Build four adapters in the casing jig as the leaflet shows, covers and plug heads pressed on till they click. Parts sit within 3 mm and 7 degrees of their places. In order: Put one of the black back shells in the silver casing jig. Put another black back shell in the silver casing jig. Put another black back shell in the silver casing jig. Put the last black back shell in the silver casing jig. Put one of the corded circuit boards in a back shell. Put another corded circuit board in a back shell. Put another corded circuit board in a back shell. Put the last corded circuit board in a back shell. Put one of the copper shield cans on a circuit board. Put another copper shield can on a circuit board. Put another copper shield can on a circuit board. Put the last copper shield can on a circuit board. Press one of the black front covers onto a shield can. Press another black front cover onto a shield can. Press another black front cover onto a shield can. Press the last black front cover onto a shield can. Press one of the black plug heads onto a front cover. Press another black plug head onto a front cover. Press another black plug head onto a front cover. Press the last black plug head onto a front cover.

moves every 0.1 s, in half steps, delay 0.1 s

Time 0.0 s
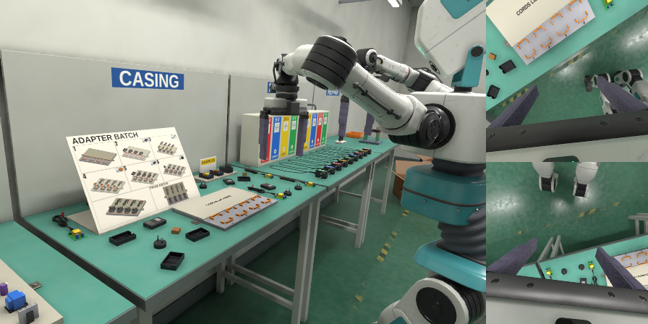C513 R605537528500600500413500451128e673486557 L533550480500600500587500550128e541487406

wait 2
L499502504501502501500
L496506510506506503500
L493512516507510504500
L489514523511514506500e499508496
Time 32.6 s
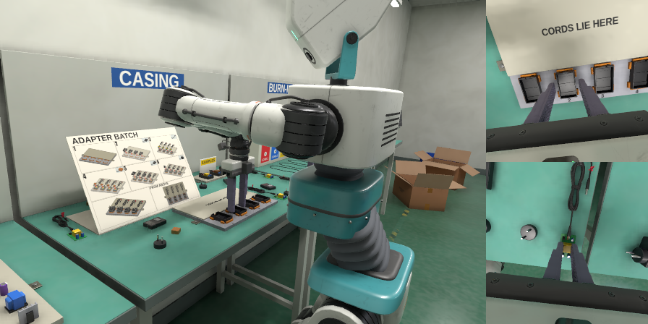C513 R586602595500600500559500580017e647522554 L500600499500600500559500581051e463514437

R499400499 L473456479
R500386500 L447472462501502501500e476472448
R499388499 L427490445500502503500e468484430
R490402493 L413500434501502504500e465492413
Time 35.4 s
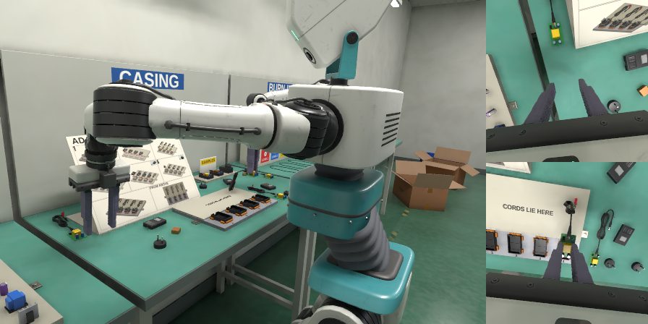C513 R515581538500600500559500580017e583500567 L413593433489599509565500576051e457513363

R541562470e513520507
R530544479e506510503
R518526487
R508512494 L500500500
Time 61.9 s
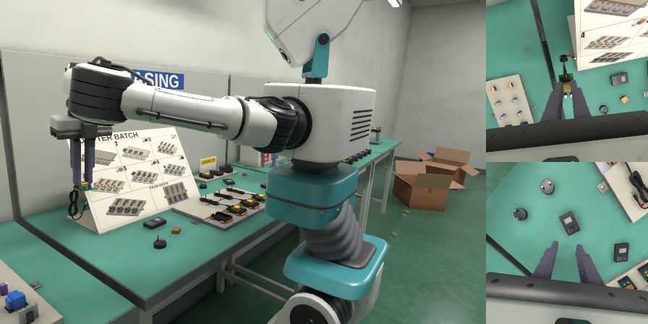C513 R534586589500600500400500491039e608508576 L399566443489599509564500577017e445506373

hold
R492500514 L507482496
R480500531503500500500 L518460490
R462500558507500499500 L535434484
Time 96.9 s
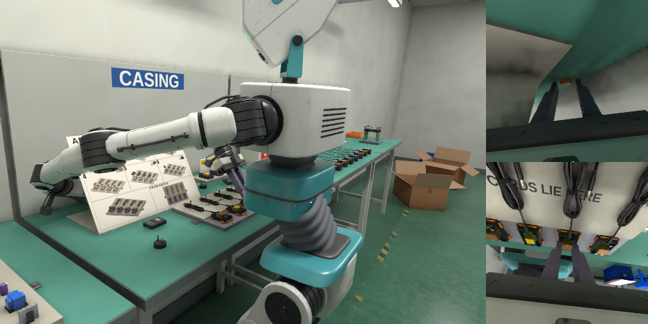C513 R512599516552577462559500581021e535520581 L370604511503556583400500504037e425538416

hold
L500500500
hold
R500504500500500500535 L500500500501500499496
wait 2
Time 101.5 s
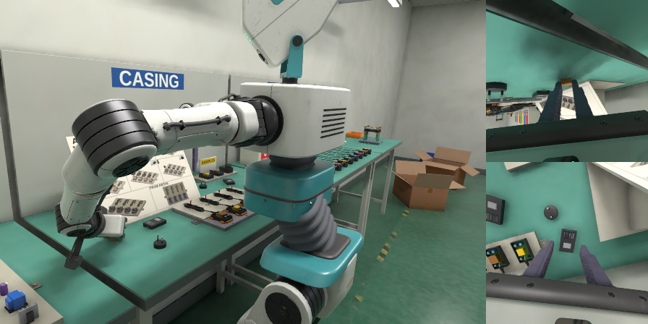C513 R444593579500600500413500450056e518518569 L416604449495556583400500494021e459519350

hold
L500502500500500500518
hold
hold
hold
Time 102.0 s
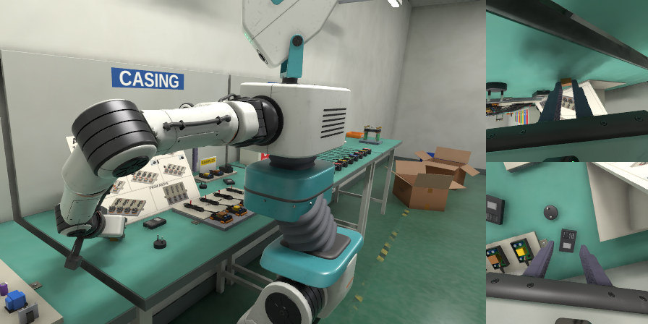C513 R444593579500600500413500450056e518518569 L416604449495556583400500494021e459519350

hold
hold
L500496500
L500480500
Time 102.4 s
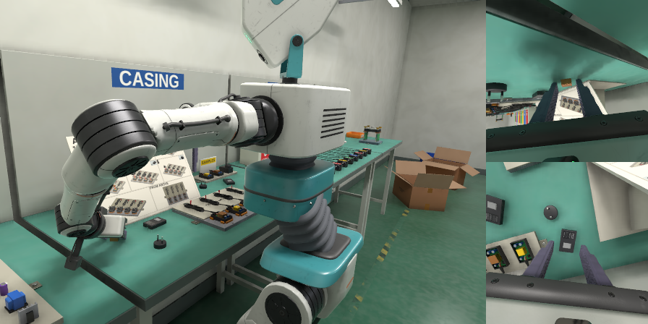C513 R444593579500600500413500450056e518518569 L416605449495556583400500494039e459519350

L500466500497498500500
L503468500487494499500
L503474500477490497500
L500476500472488497500
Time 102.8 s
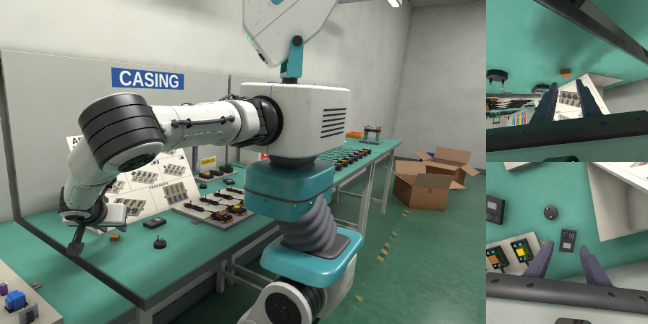C513 R444593579500600500413500450056e518518569 L417599449493561579400500491039e462517348

L499484501470484496500
L499494501470482493500
L499500501470482490500
L497502500470480490500
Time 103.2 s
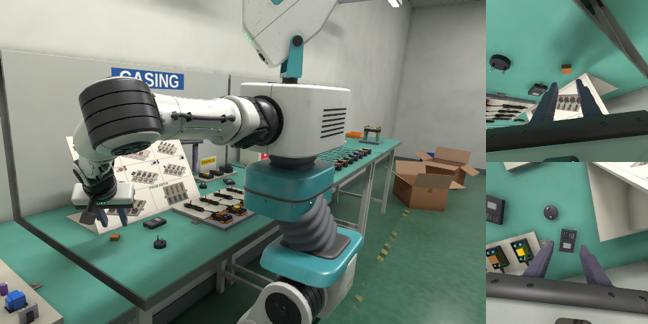C513 R444593579500600500413500450056e518518569 L417596449488577562402501480039e461512349

L496500499470480493500
L497500497470480493500
L499500499465472488500
L499502499456456479500
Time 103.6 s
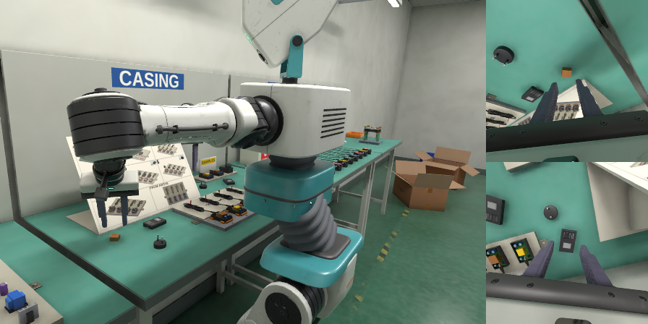C513 R444593579500600500413500450056e518518569 L416596449486590541406501465039e455516353

L499500499455442475500
L500498497466436478500
L501500496479436485500e459520555
L501502496491436492500
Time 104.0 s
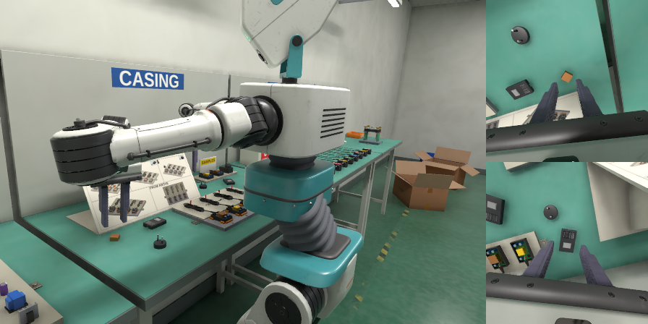C513 R444593579500600500413500450056e518518569 L416596448491599509429500429039e440529368

L501500499499434499500
L501502499500434500500
L501500499500436497500
L500500500500440492500
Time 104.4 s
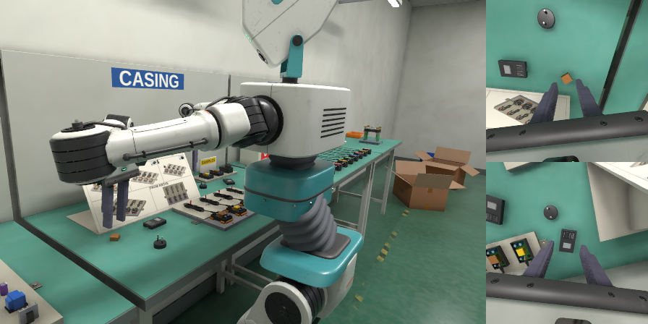C513 R444593579500600500413500450056e518518569 L416596448491600503471500404039e437530372

L499500499498450487500
L500502500498466487500
L500500500499480490500
hold
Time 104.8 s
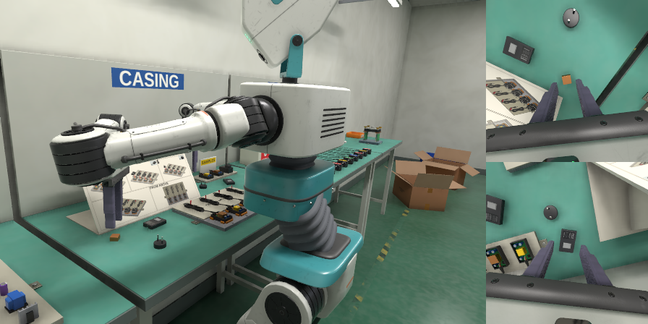C513 R444593579500600500413500450056e518518569 L416596448499600500503500400039e436531375

L500500500500498500500
hold
L501500499500500500500
L500506500
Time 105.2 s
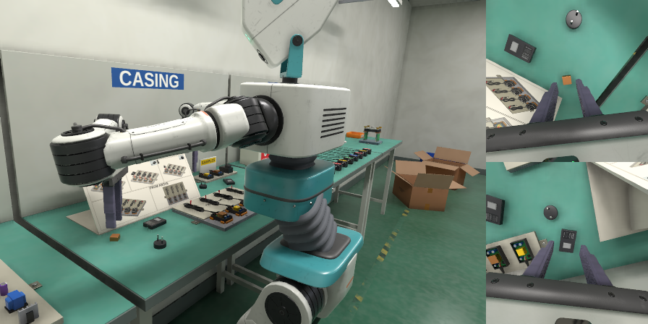C513 R444593579500600500413500450056e518518569 L416596448500600500506500400039e435532375

L500520500500502500500
L501534501
L501538501
L500536500
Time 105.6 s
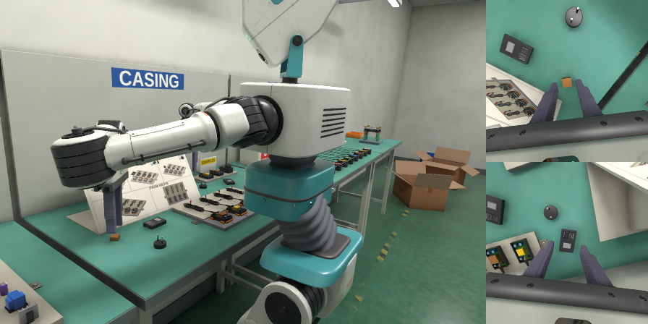C513 R444593579500600500413500450056e518518569 L416601448500600500505500400039e436533375

L500528500
L500518500
L500508500
L500502500
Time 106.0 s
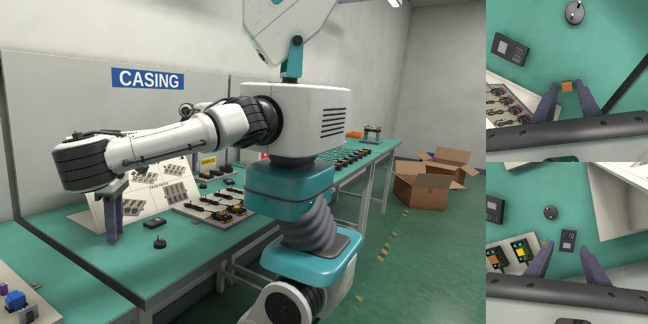C513 R444593579500600500413500450056e518518569 L416606448500600500505500400039e436534376

hold
hold
L500500500500500500478
hold
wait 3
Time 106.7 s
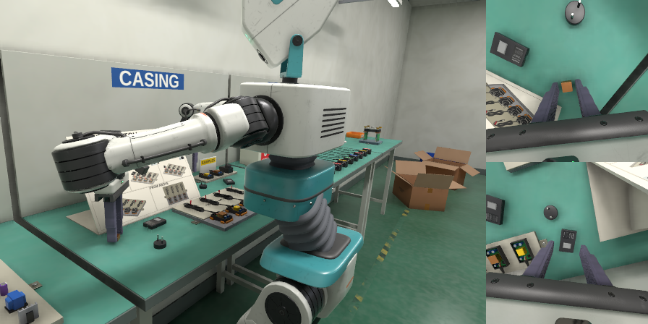C513 R444593579500600500413500450056e518518569 L416606448500600500505500400025e436535376

hold
R500502500 L500494500
R500506500 L500476500
R499512501 L507458504500502500500
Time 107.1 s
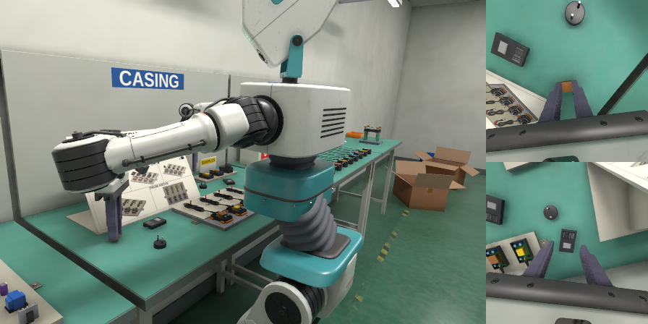C513 R444593579500600500413500450056e518518569 L416605448500600500505500400021e436534376

R499514501 L523444514500506500500
R500510500 L543448525500510500500
L568468542499516499500
R500502500 L588488553499522499500
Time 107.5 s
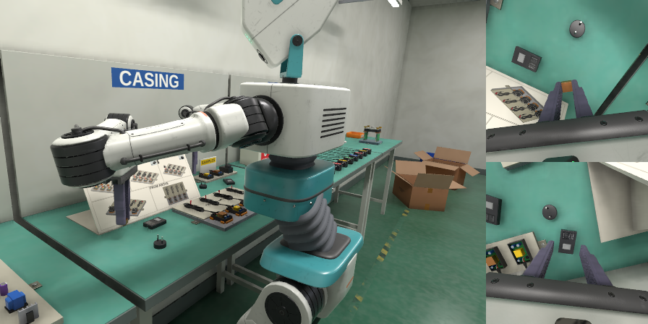C513 R444596579500600500413500450056e518519569 L423595452499600500499500400021e435533377

L599500561499524499500
L604502563501524499500
L605500564501524499500e478526588
L605500564501522499500e481520602
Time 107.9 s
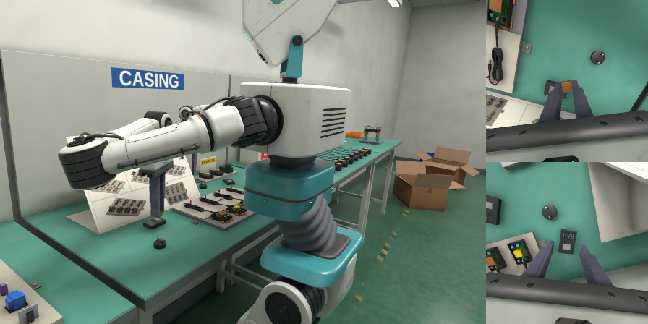C513 R444596579500600500413500450056e518519569 L445594465500600500481500402021e430538391

L605500564501522499500e482506609
L605500564501524499500e487482622
L607500563500524497500e497484626
L607500563500524497500e509482630
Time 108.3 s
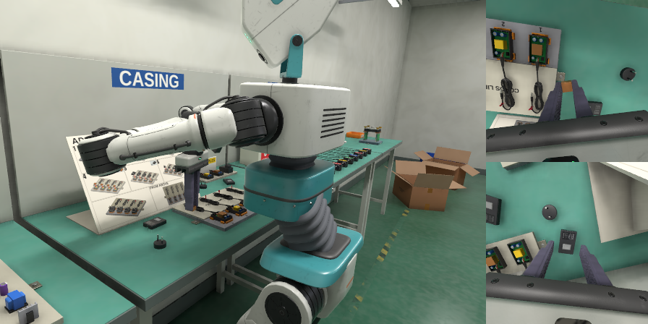C513 R444596579500600500413500450056e518519569 L468594479499600500464500407021e426539415

L605500564501524499500e524484633
L601500563501524499500e538496624
L594500556501522499500e546500610
L578498546501518499500e544502586
